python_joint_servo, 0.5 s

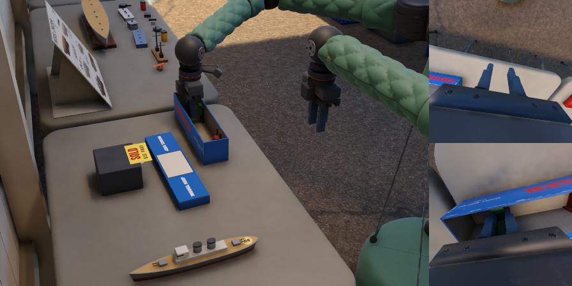R joints 80 74 -86 105 86 -85 43, 709 -531 41, 0 0 -100, 20 98 0, 19. L joints 96 21 -89 117 96 -91 84, 581 -99 182, 0 1 -100, 20 98 1, 32. Torso joints 522. Camera 1358 709 836, -43 -72 -55, -86 51 0
right.servo_j([1.390, 1.286, -1.494, 1.825, 1.494, -1.484, 0.742])
right.gripper.move(0.019)
left.servo_j([1.677, 0.371, -1.549, 2.038, 1.681, -1.584, 1.463])
left.gripper.move(0.032)
torso.move(0.522)

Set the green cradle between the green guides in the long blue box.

right.servo_j([1.384, 1.282, -1.533, 1.819, 1.480, -1.440, 0.744])
right.gripper.move(0.014)
left.servo_j([1.676, 0.371, -1.550, 2.039, 1.680, -1.583, 1.464])
